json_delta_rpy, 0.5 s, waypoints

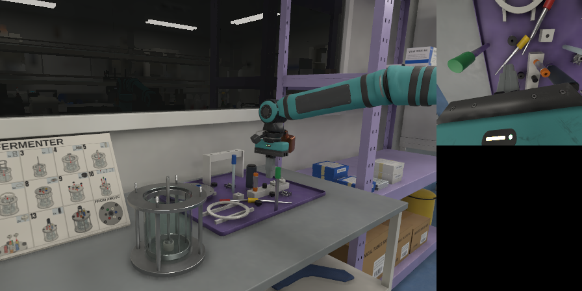R 705 57 915, -1 5 -100, 97 23 0, 0. Base. Camera 18 842 1212, 77 -61 -19, -62 -78 2

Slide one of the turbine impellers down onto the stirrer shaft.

{"arm": {"position": {"x": 10.0, "y": -71.5, "z": 2.2}, "rotation": {"roll": 0.1, "pitch": 0.0, "yaw": -3.2}, "grip": 0.14}}
